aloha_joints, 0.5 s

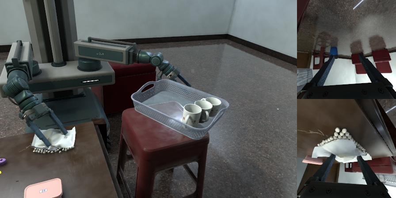R joints -1 6 6 34 -55 -49, 598 -54 26, 57 46 -68, -63 78 0, 70. L joints 52 2 8 0 -37 0, 421 642 44, 49 63 -60, -79 62 0, 80. Torso joints 148. Camera 1320 -9 584, -79 36 -50, 39 92 6
[0.905, 0.002, 0.008, -0.002, -0.646, 0.001, 1.00, -0.012, 0.006, 0.006, 0.593, -0.956, -0.863, 0.88, 0.148]

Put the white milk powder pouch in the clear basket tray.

[0.905, 0.002, 0.008, -0.002, -0.646, 0.000, 1.00, -0.012, 0.006, 0.006, 0.593, -0.957, -0.863, 0.75, 0.148]
